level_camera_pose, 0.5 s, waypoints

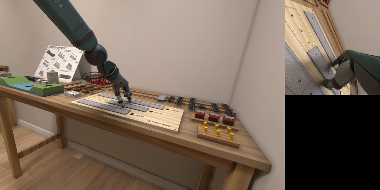R -58 198 557, 36 92 -13, 36 -1 93, 33, tips 15 14 124, 15 80 126, 7 44 72. Base. Camera 226, 2 27 96, 100 -8 0
R486549389536592487536499593033t500500500i500500500m500500500 B500500500

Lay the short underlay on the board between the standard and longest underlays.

R485543389534593488541497591032t500501500m500500501
